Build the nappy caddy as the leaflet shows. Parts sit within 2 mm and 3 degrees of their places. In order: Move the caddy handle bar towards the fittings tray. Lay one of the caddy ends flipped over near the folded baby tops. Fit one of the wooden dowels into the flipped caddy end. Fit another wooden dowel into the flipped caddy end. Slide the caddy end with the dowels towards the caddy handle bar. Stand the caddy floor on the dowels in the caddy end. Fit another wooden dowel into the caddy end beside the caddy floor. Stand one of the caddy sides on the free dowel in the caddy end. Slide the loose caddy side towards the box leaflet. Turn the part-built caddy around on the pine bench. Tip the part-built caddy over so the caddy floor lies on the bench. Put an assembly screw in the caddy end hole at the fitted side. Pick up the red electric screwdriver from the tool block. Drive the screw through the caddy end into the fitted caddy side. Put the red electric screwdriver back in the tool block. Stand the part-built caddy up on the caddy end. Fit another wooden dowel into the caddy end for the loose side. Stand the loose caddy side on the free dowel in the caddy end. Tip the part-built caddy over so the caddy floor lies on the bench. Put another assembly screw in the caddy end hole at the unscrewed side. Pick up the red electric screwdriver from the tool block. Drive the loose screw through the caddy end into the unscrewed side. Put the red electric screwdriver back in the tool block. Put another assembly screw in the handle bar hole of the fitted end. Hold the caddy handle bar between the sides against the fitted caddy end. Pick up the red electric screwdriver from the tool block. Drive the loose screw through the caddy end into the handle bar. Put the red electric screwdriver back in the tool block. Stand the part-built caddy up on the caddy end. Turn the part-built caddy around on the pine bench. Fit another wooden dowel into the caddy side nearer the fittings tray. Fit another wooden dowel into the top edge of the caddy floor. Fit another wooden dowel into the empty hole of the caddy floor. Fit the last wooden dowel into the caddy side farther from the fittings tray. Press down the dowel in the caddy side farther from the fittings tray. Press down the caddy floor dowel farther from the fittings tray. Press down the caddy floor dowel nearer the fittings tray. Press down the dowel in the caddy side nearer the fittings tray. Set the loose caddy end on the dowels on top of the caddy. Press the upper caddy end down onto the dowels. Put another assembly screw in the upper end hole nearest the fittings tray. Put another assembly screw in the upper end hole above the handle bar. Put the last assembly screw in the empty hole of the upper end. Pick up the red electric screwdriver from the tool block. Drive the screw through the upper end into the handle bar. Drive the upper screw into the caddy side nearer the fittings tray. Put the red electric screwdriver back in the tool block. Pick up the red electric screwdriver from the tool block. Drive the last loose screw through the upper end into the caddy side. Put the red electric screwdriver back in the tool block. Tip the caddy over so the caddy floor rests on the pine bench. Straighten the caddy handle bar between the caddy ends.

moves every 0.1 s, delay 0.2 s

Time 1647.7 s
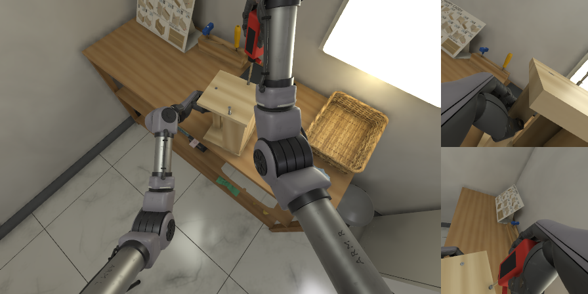C566 R518583360490599497472500596034t503521622i522567625m505573625r487577622l465582610e526590280 L493650357591541501501501400011t514466624i521442625m505439626r488436622l470445610e452639250 E500566

R501507499500503500500
hold
hold
hold
hold
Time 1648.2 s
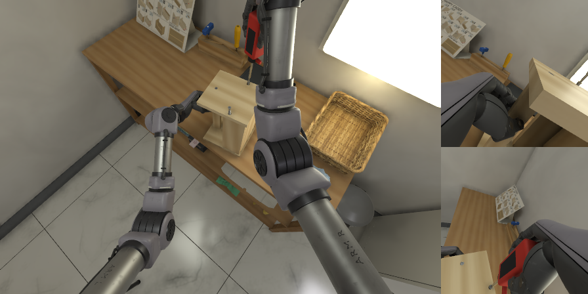C566 R518584360490599498472499596034t504521623i522567625m505574625r487577622l465582610e526591280 L493650357591541501501501400011t514466624i521442625m505439626r488436622l470445610e452639250 E500566

hold
hold
hold
hold
hold
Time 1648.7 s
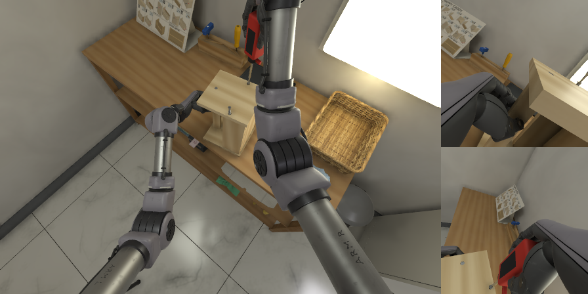C566 R518584360490599498472499596034t504521623i522567625m505574625r487577622l465582610e527591280 L493650357591541501501501400011t514466624i521442625m505439626r488436622l470445610e452639250 E500566

hold
hold
hold
hold
hold
